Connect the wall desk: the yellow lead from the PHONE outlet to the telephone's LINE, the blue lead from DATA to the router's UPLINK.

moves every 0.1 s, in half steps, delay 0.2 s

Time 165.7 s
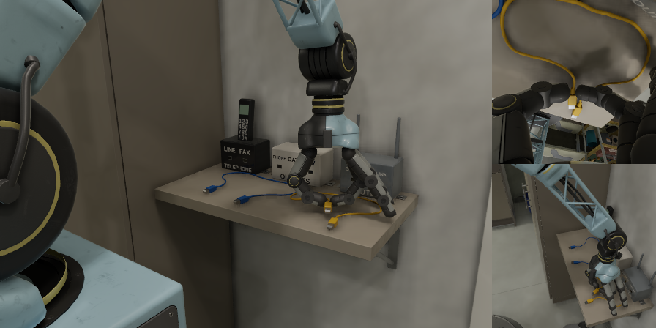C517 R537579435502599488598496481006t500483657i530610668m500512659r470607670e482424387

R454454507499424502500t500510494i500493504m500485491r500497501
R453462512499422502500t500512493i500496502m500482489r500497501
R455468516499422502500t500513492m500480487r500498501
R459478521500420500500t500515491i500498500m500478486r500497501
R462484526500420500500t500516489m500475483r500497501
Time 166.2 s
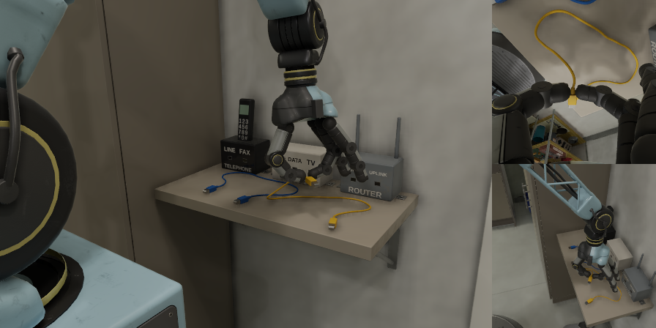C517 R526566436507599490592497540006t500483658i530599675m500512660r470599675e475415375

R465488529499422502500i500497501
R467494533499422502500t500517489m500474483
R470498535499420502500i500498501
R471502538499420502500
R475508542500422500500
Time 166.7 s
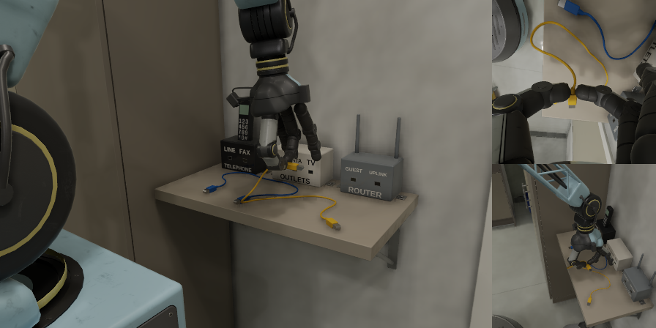C517 R517562443512599497541498591005t500483658i530596676m500512660r470595676e474412370

R477514546500422500500
R482518549500420500500
R484522553500420500500e549526518
R490528555500420500500e556532523
R496534558500422500500
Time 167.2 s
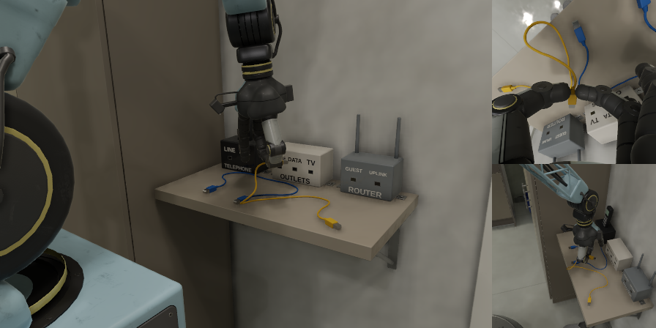C517 R510564455511599504469499595005t500483658i530595676m500512660r470595676e480415372

R500536556500430500500
R505534549500442500500
R505526536503460500500
R504520524503476500500
R503510512
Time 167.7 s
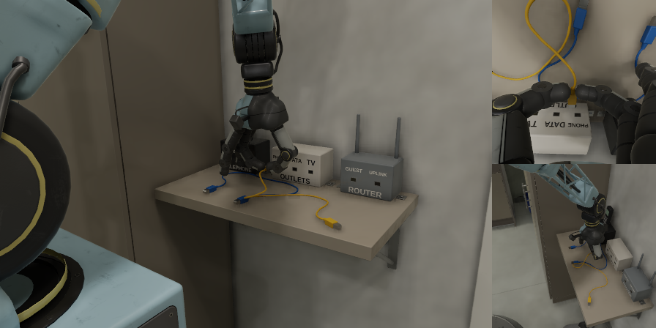C517 R509573470506599508417500555005t500483658i530595676m500512660r470595676e494425380

hold
hold
hold
R503500502503502502500
R505500506505504504500
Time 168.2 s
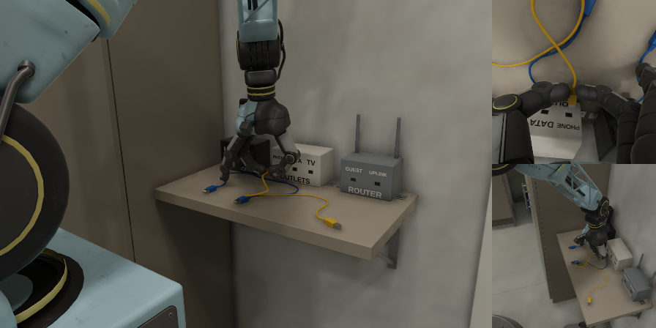C517 R510576473505599510411500546005t500483658i530595676m500512660r470595676e498428382

R508500509505504506500
R510500513505504506500
R513500513505502504500
R510500513
R510500513
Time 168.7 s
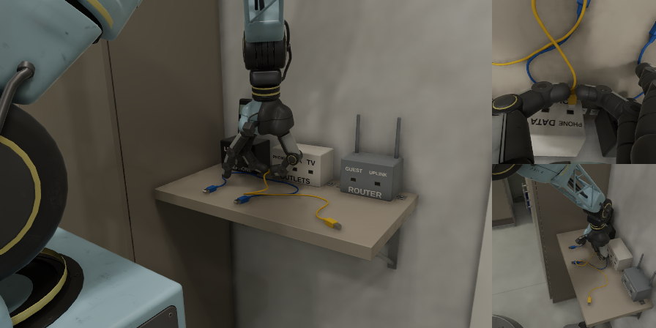C517 R511576475502599513413495548005t500483658i530595676m500512660r470595676e501429381

R509500512
R504500511500496500500
R503500512500492500500
R505500514500492500500
R503498515500494500500
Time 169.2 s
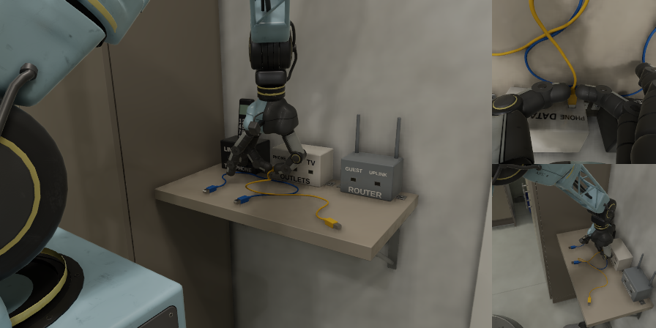C517 R513576478501599514412494548005t500483658i530595676m500512660r470595676e503431382

R503500515
R506500512
R505500509502498501500
hold
Rm500472480
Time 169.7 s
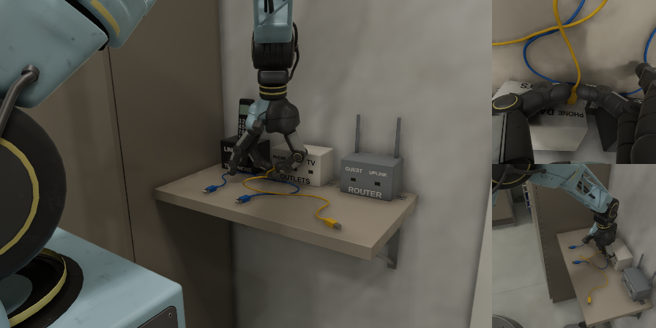C517 R514576480500599514410494544006t500484658i530595676m500513661r470595676e504432383

hold
hold
hold
hold
hold
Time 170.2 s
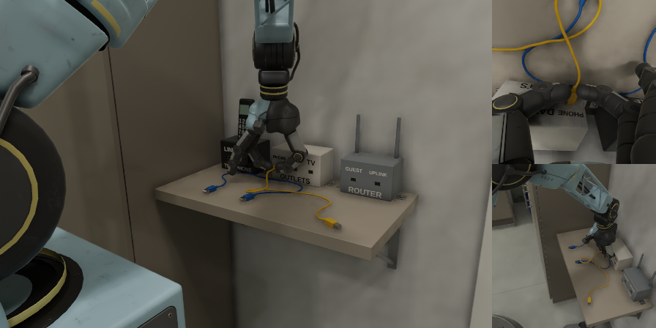C517 R514576480500599514410494544006t500484658i530595676m500513661r470595676e505433383

hold
R502500507
R500500503
R497500500
R495500496
hold
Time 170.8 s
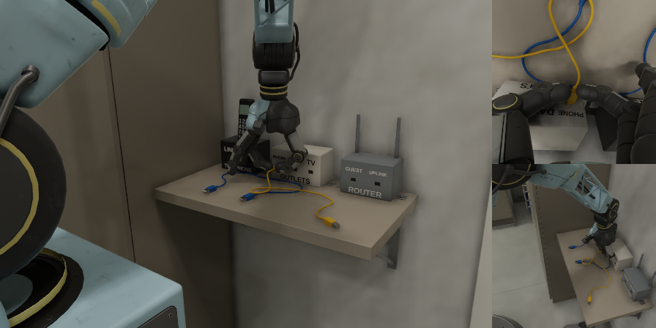C517 R514576480500599514410494544006t500484658i530595676m500513661r470595676e505432382

hold
Rt500518489m500474481
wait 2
R499500504
R502500507t500517489
Rt500512493i500508496m500481487r500508496
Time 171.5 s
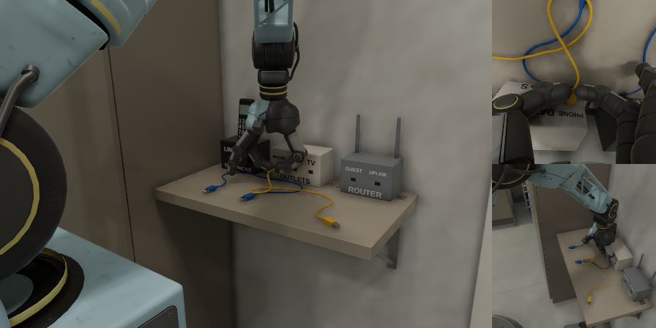C517 R514576480500599514410494544003t500485658i530595676m500511661r470595676e504432382

R501500506t500502498i500520489m500496495r500520489
R499500504t500494500i500520488m500508499r500520488
R499500502t500493500i500516489m500510500r500516489
R497496500t500493501i500514489m500511501r500514489
R496492495t500496500m500505501
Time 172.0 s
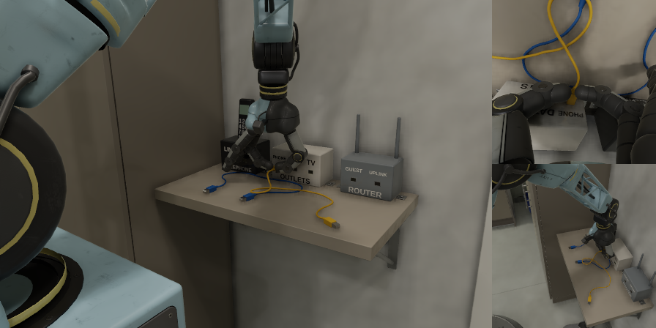C517 R514576480500599514410494544005t500484657i530611667m500511659r470611667e504432382

R497482485498498499500t500499500m500501500
R499474472497494500500m500499500
R505466451493484502500
R514468430488476503500
R526474414484468505500
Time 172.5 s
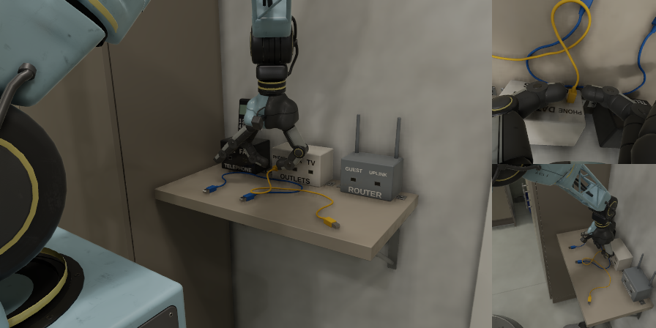C517 R513572477500599514409494542020t500478658i530625657m500521660r470625657e503430379

R536482401481462505500
R545490396478460503500
R546496394476458502500
R549502397476456499500e509494472
R552508396476456499500e497492485
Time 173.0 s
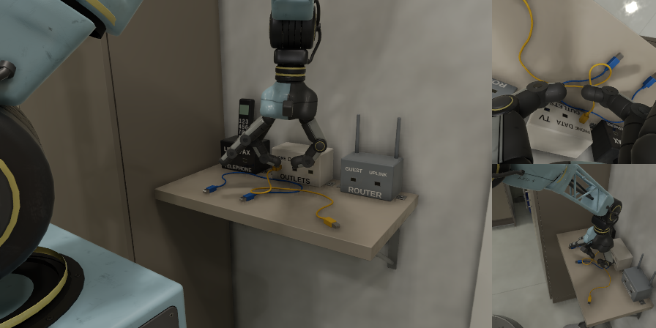C517 R520566454495600499401495514019t500478658i530625657m500520660r470625657e509425365

R546512407477458497500
R540514422478462496500
R530512445484472495500
R517510465488482496500
R509506482
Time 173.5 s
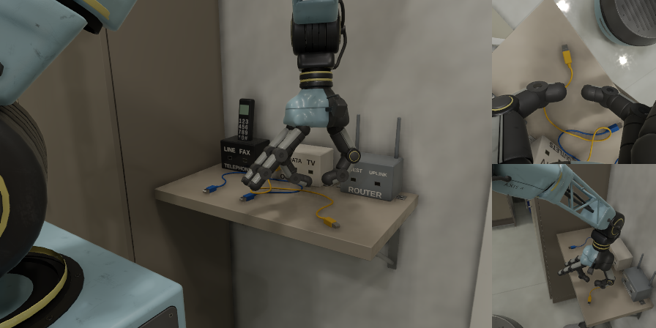C517 R532568429501598479403495477019t500478658i530625657m500520660r470625657e510424359

hold
hold
hold
R500512500
R500524497
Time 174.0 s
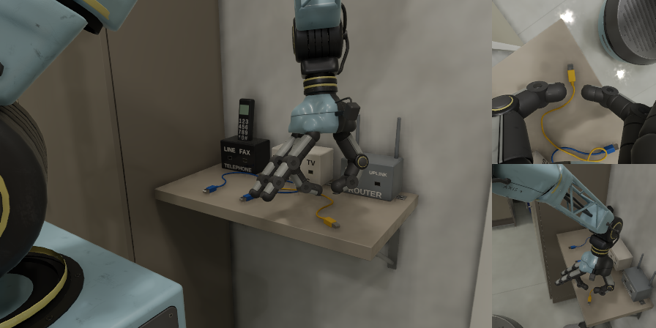C517 R535569424504596474405496469019t500478658i530625657m500520660r470625657e510424359

R501540496
R501550496
R501550498
R500540500
R500522500
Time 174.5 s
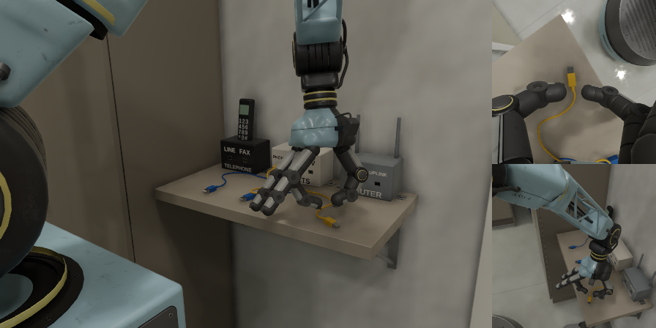C517 R535577423504596474405496469019t500478658i530625657m500520660r470625657e513427363

R500512500
hold
hold
hold
R499500502t500501500m500499500
Rt500504500m500495500
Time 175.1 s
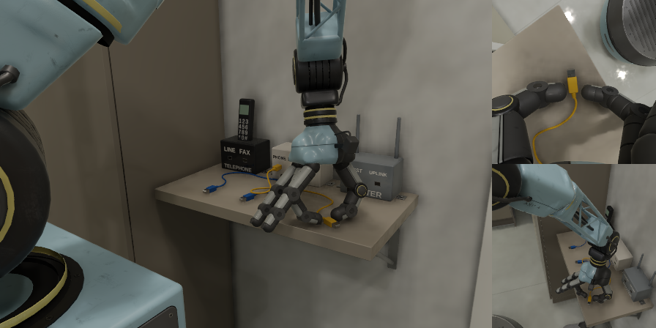C517 R535583423504596474405496469019t500478657i530625657m500520660r470625657e515430365

hold
Rt500504500m500495500
R500500500t500503500m500495500
Rt500501499i500499501m500496498r500499501
Rt500507496i500495504m500487492r500495505
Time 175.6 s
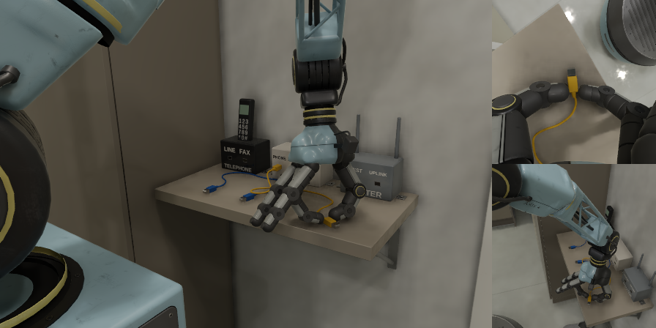C517 R535583423504596474405496469011t500481658i530625657m500515660r470625657e515430365

Rt500512492i500493506m500478485r500493506
Rt500514491i500493506m500477485r500492506
R500496500t500516491i500492506m500476485r500491507
R500490497502500501500i500492506r500494504
R495480491507508500500i500492506r500497502
